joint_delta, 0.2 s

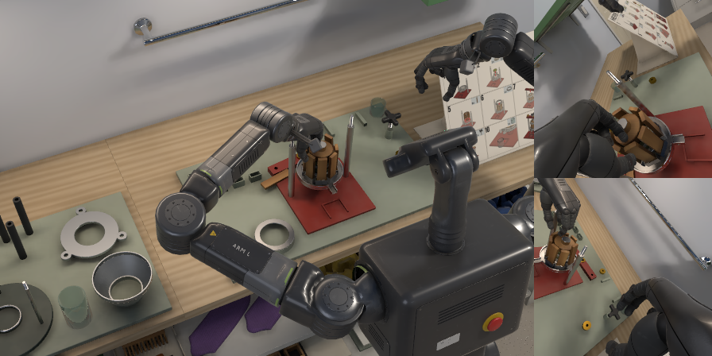R joints 108 63 -59 108 96 -91 19, 460 -260 283, 0 0 -100, 87 50 0, 43, tips 15 18 124, 23 76 125, 6 76 125, -9 40 66, -21 39 59. L joints 112 41 -91 104 102 -52 0, 503 40 170, 4 -10 -99, -44 89 -11, 9, tips 15 -30 125, 15 -64 125, 6 -44 73, -10 -40 65, -21 -40 59. Torso joints 189. Base. Camera -571 635 1434, 61 -28 -74, -42 -91 -1

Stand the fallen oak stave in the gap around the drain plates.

R500500500500500500500499t500500500i500500500m500500500r500500500l499500500 L505499505497506492499499t500501500i500499500m500501500r500500500l500501501 B500500500
